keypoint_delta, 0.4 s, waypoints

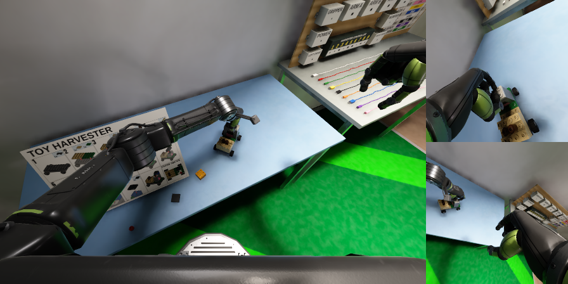R 358 243 306, 0 100 -1, -17 1 99, 27, tips 15 17 124, 15 76 125, 6 43 74, -10 41 66, -21 39 60. L 96 570 494, 1 100 0, -43 1 -90, 2, tips 18 -36 102, 18 -62 106, 6 -44 65, -10 -41 58, -21 -41 52. Base. Head 0 54. Camera 1416, 0 81 59, 100 0 0

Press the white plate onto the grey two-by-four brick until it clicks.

R500500501502501495500501504t500500500i500500500m500500499r500500499l501500500 L500514501493499489497501497t500503504i500501500m500501504r500500503l500501504 B500500500
